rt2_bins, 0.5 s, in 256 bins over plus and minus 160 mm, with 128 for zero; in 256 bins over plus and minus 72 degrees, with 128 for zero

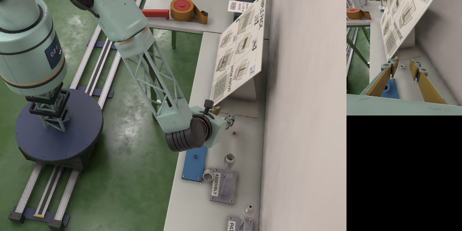R 887 -254 73, 30 71 -63, 92 -39 0, 44. Camera 850 -1036 1172, -10 56 -82, 98 18 0

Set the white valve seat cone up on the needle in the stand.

0 127 131 122 127 128 130 192
